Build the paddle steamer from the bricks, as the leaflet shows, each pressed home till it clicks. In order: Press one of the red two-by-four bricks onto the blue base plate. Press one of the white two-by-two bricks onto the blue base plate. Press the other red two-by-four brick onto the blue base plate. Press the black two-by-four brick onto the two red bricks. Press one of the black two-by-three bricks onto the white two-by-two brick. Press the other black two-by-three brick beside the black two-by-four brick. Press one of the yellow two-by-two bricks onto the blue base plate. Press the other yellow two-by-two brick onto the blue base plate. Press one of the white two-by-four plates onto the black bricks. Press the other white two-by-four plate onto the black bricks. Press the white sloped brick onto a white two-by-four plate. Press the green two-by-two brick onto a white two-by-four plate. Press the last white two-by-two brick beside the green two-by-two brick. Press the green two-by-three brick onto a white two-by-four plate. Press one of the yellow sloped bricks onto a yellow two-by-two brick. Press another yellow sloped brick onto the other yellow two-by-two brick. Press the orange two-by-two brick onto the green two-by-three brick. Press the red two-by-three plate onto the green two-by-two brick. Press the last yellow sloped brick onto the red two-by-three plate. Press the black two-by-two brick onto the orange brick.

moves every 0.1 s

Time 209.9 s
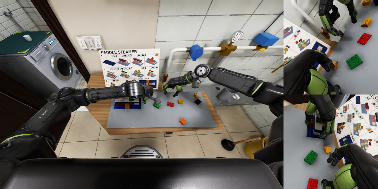C553 R551621346492598482408500540041t515519624i523575625m506575625r490540566l478539560e620558287 L514624336499600500448499415041t515481624i523425625m507425625r490460566l479461560e425581308 E500554

R540510500497480501500 L541517501e540511504
R539513501497481500500 L532520501e531511500
R534518501497483500500 L518519500e519510497
R526522500498486500500 L507514500e508507497
R515520500499492499500 L500507499
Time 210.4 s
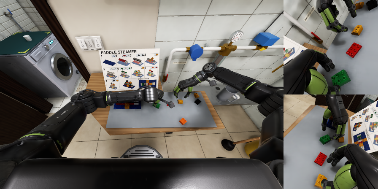C553 R570630346497597475400499509041t515519624i523575625m506575625r490540566l479539560e616563291 L529634337499600500448499415041t515481624i523425625m507425625r490460566l479461560e439586308 E500554

R506515499500497499500 L499502499
R502507499500499499500
hold
hold
R499499499
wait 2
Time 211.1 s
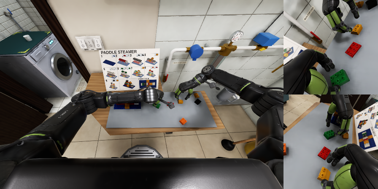C553 R573634346499597474400500506041t515519624i523575625m506575625r490540566l479539560e614565292 L529635337499600500448500415041t515481624i523425625m507425625r490460566l479461560e439587308 E500554

R498498499 L498499499
R497498499 L497499499
hold
R498499499
hold
hold
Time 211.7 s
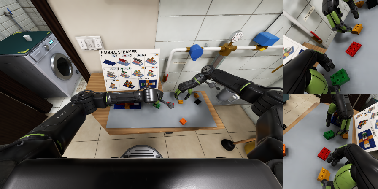C553 R572634346499597474400500506041t515519624i523575625m506575625r490540566l479539560e614565292 L529635337499600500448500415041t515481624i523425625m507425625r490460566l479461560e439587308 E500554

R501503500 L500503499500501500500
R502508501 L502507499500502500500
R501513501 L501510499
R499515500 L500510499
R498512499 L499509499
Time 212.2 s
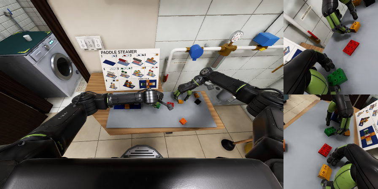C553 R572640347498597474400500506041t515519624i523575625m506575625r490540566l479539560e612568293 L529639337499600500446499416041t515481624i523425625m507425625r490460566l479461560e439588307 E500554

R499507499 L499506499
R500503499 L499503499
hold
hold
hold
Rt500512500i500488500m500489500 Lt500488500i500512500m500512500
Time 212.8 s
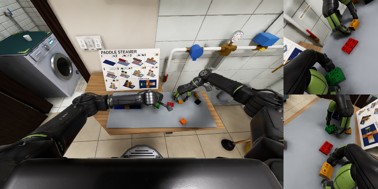C553 R573642347499597474400500506041t515519624i523575625m506575625r490540566l479539560e611569293 L529641337499600500446499416041t515481624i523425625m507425625r490460566l479461560e439589306 E500554

L499498499
Rt500511500i500489500m500489500 Lt500494500i500506500m500505500
Rt501507498i500498499m500498499l500500499 Lt501490497i499502499m499502498r500500499l500500499
Rt502521493i499493497m500493496r500500497l501501498 Lt502477493i499508497m499508496r500500497l500500497
Rt503532487i498487495m499488493l501500497 Lt503467487i498515495m499514494l501500497
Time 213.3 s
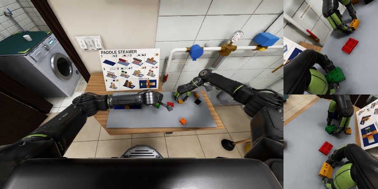C553 R573642347499597474400500506027t515526624i524568626m507568625r490540565l479539559e611569293 L529641337499600500446499416027t516474624i524432626m506432625r490460565l479461559e439589306 E500554

Ri498485495m499486494r500500497l501501497 Li498516495m500515494r500500497
Rt503531488i498481494m499482493r500500497 Lt503468487i498518494m499518493r500500497l501499497
Rr500500497l501500498 Lt503469488i498519494
Rr500500497l500500498 Lr500500497l500500498
R499496499t503532487r500500497l500500498 L499495499i498518494m500517493r500500497l500500498
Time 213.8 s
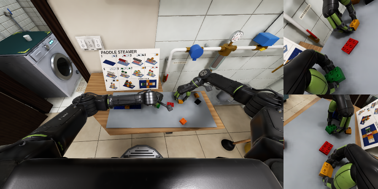C553 R573642347499597474400500506025t515527624i524567625m506568625r490540560l479540555e611569293 L529641337499600500446499416025t515473624i524432625m505433625r490460560l479460555e439589306 E500554

R499491499 L498487499
R499485499m499484493r500501498l500501498 L493477499501497500500
R499480499 L485469500501494500500t503468487r500499498l500499498
R499479498 L475467501500491499500e483486505
R498482498r500501498l500501499 L466470502500490499500
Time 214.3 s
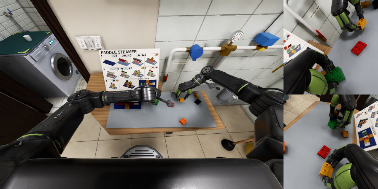C553 R572635347499597474400500506025t515527624i525567625m506568625r490541558l478541552e613566292 L523629338500600500453500412025t515473624i524433625m506432625r491459557l479460552e434585308 E500554

R499489499 L459475503500489500500r499498499l500499499
R499495499 L456481503499488500500
Rt504532487r499501499 L455485504500487500500
L453489504500487501500e469493492
L453491503500487501500e468492490
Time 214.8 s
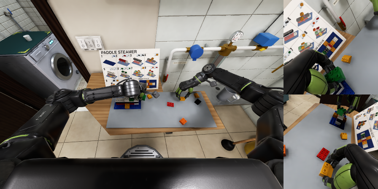C553 R573632347499597474400500506025t515527624i525567625m506568625r490542556l478542551e614565292 L503620340500600501472501404025t515473624i524433625m506432625r490458556l478459551e418581305 E500554

L452493503500487500500e468493487
L453495504500488500500e467494484
L452497504500489500500e468493482
L453498503500490500500e469492480
L457501503500492500500
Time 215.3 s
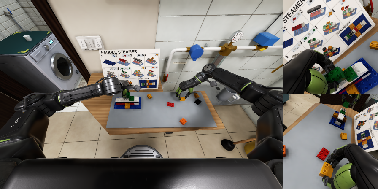C553 R573632347499597474400500506025t515527624i525567625m506568625r490543556l478542551e615565292 L478617342500600501494501400025t515473624i524433625m506432625r490458556l478459551e400577296 E500554

L468505502500494500500
L484509501
L495509500
L499505499500500501500
hold
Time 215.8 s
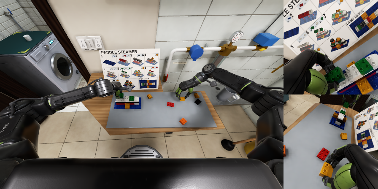C553 R573632347499597474400500506025t515527624i525567625m506568625r490543556l478542551e615565292 L466621343499600500501500400025t515473624i524433625m506432625r490458556l478459551e395577291 E500554

hold
hold
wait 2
L501499500
hold
hold
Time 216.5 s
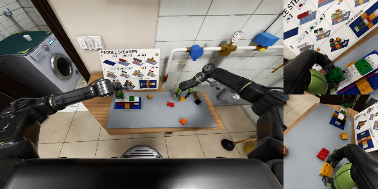C553 R573632347499597474400500506025t515527624i525567625m506568625r490543556l478542551e615565292 L467621343499600500501500400025t515473624i524433625m506432625r490458556l478459551e395577291 E500554

hold
L499499496
L500501495
L500503496
L500505498500501500500
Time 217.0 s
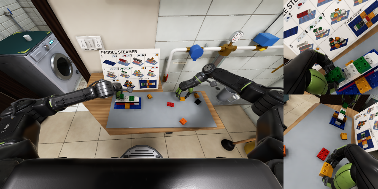C553 R573632347499597474400500506025t515527624i525567625m506568625r490543556l478542551e615565292 L467622342499600500501500400025t515473624i524433625m506432625r490458556l478459551e395578291 E500554

L499507499
L500509499
L501508499
L502507499
L501506499
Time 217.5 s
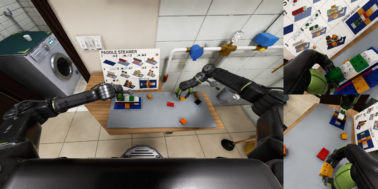C553 R573632347499597474400500506025t515527624i525567625m506568625r490543556l478542551e615565292 L468627342499600500500500400025t515473624i524433625m506432625r490458556l478459551e395580290 E500554

L500505499
hold
hold
L500503499
L500506499
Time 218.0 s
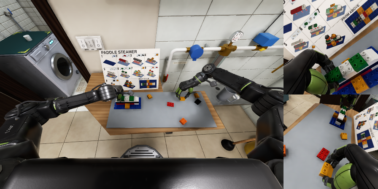C553 R573632347499597474400500506025t515527624i525567625m506568625r490543556l478542551e615565292 L468628342499600501501501400025t515473624i524433625m506433625r490458556l478459551e396581290 E500554

L499509499
L499512499
L499514499
L499515498
Rt505532487i497482494 L499515498499500500500
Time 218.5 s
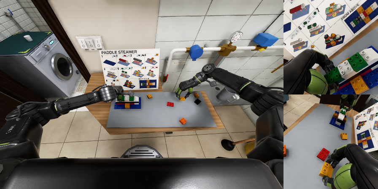C553 R573632347499597474400500506025t515527624i524567625m506568625r490543556l478542551e614565293 L468630344500600502501502400025t515474624i524434624m506434624r490458556l478459551e396582290 E500554

L499512498
L499507497
L499503497e499497501
L499502497
hold
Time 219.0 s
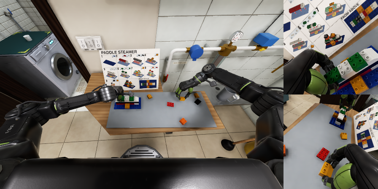C553 R573632347499597474400500506025t517527624i524568625m506567625r490543556l478542551e614565292 L468630343499600501501501400025t514475624i524434625m506434624r490458556l478459551e396581289 E500554

hold
R497491499 L499502498t503473491i498512497m500511496
R492483499 L499501498t501491498i499504499m500504499
R481477500e500489504 L499500498t500501500i500499500m500499500
R468476501500499500500 L499498498t500503500i500497500m500497500
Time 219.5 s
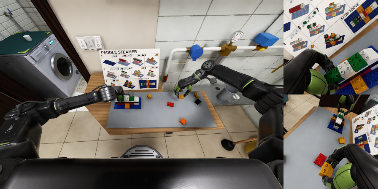C553 R567625347499597474400500506025t517527624i524568625m506567625r490543556l478542551e615562292 L468630342499600501501501400029t514476624i524432625m506432624r490458556l478459551e395581289 E500554

R457479501 L499492498t500505500i500496500m500496500
R452484501500499500500 L498483498t500507500i500492500m500493500r500500503l500500503
R449489502 L494476495500501500500t500505500i500494500m500494501r500501504l500501503
R448492502500499500500e478498520 L487476490500503500500t500502500i500497500m500497501r500502507l501502506
R448494502500498501500t502532487m500484494e475498521 L476487483500507500500r500500504l500501504
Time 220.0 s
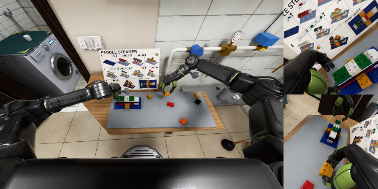C553 R541619348499597474400500503025t517527624i524568625m506567625r490543556l478542551e607561300 L464620339499600501497501400042t514482624i524425625m507425625r490459562l478460556e392577288 E500554

R448496501e473500520 L467502478500509500500t501499500r500500504
R448497501501499500500 L469516479500509500500r500500502l500500502
R448498502501499500500 L478523485500508500500r500500502
R449500502500499500500 L489522492500506500500r500500502
R450500502500499500500 L496516497500503500500l501500501
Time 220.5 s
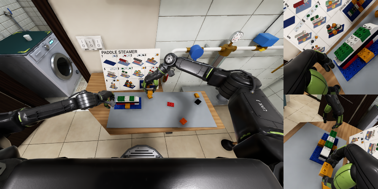C553 R513618350500596474400500501025t516527624i524568625m508568625r490543556l478542551e591562311 L452630332500600501483500401041t515481624i524425625m506425625r490459565l478460558e380572273 E500554

R450499503e460500516 L500508499r500501501
R449499502501499501500e459497514
R450498501
R450499501500499500500
R454500502500499500500
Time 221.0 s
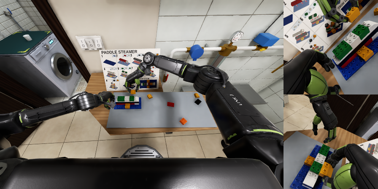C553 R486618351501596474400500499025t516527624i524568625m508568625r490543556l478542551e568562318 L452631332500600500483500401041t515481624i524425625m506425625r490460566l479460559e380572272 E500554

R460503501
R477508500
R492511499
R500507499
hold
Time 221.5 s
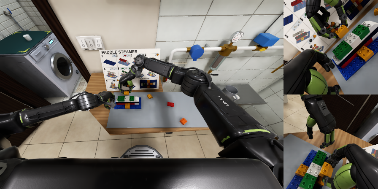C553 R477622352501597474400500499025t516527624i524568625m508568625r490543556l478542551e555565318 L452631332499600500483500401041t515481624i524425625m506425625r490460566l479460559e380572272 E500554

hold
hold
hold
hold
R503499499
R504498499 L502499499
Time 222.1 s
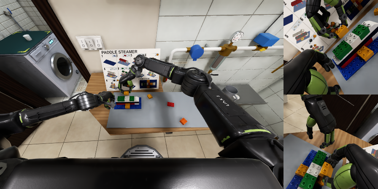C553 R477622352501597474400500499025t516527624i524568625m508568625r490543556l478542551e556565318 L452631332500600500483500401041t515481624i524425625m506425625r490460566l479460559e380572272 E500554

hold
Rt504532487
R501499499
hold
R501499500
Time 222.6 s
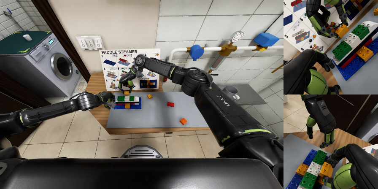C553 R477622352500597474400500499025t516527624i524568625m508568625r490543556l478542551e556565318 L453631332500600500483500401041t515481624i524425625m506425625r490460566l479460559e381573272 E500554

R501500502
R501503502
R501507500500499500500
R501513499
R501522498
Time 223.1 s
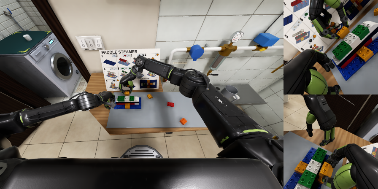C553 R477626353501597474400500498025t516527624i524568625m508568625r490543556l478542551e554567317 L453631332500600500483500401041t515481624i524425625m506425625r490460566l479460559e381573272 E500554

R501524498e492510496
R501518497
R501510497
R502506497
R501503498
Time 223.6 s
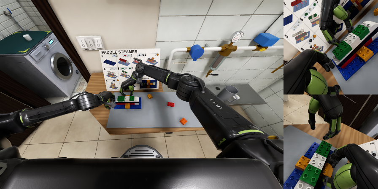C553 R478635352501597474400500498025t516527624i524568625m508568625r490543556l478542551e552571316 L453631332500600500483500401041t515481624i524425625m506425625r490460566l479460559e381573272 E500554

R501501499
hold
hold
R501502499
R501505499
R501508499
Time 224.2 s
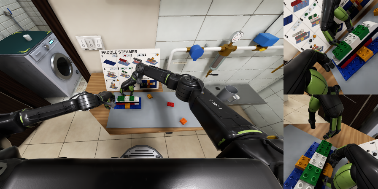C553 R477635352501597474400500498025t516527624i524567625m508567625r490543556l478542551e551571316 L453631332500600500483500401041t515481624i524425625m506425625r490460566l479460559e380573273 E500554

R501511499
R501511499
R502513499t502533487i497484495m498485494
R502514499
R502512499
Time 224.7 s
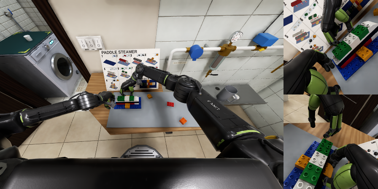C553 R477637353500597474400499497025t517526624i524567625m508567624r490543556l478542551e549572316 L452631332500600501483500401041t515481624i524425625m506425625r490460566l479460559e380573273 E500554

R502508499
R502504499
R502504499
R502504499
hold
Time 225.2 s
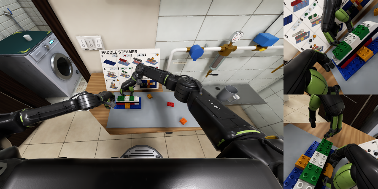C553 R477637352500597474400500497025t517526624i523567625m507567624r490543556l478542551e550572316 L452631332500600500483500401041t515481624i524425625m506425625r490460566l479460559e380573273 E500554

hold
R502503499t501517495i499492498m499492498
R502502499t501500500i500499500m500499500
R502501499t500498500i500502500m500502500
R502498499t500496500i500504500m500504500
R502490498t499493500i500507500m500507500r500499502l500499501
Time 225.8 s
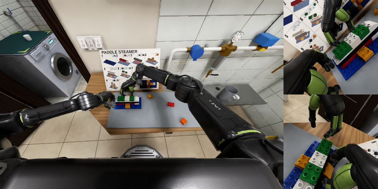C553 R478637352501597474400500498031t517523624i524569625m508569625r490543556l478542551e551572315 L453631332500600500483500401041t515481624i524425625m506425625r490460566l479460559e381573272 E500554

R502480498t498494500i500507500m499508500r500498506l500500503
R503468498t498497500i500503500m499504500r500499505l500499504e511482506
R506461496500501500500l501497504e519478506
R520468490501504500500r500500502l501498504e540482503
R535481483502507500500r500500502l501499504e557488498
